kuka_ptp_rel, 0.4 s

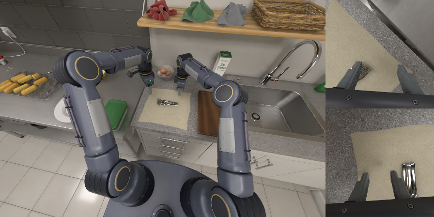R joints -16 69 19 42 -37 82 -56, 623 14 61, 0 0 -100, -100 0 0, 39. L joints 0 38 9 75 -27 72 -36, 553 212 112, 0 0 -100, 79 61 0, 66. Torso joints 542. Base. Head 11 54. Camera 46 15 636, 58 12 -81, 20 -98 0

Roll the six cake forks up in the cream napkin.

R: PTP_REL {A1 0.89, A2 3.14, A3 -0.31, A4 -7.95, A5 0.07, A6 3.43, A7 -4.67}
R: GRIP(45.5)
L: PTP_REL {A1 -0.04, A2 8.59, A3 2.35, A4 -9.31, A5 -2.75, A6 1.38, A7 -13.89}
L: GRIP(56.0)
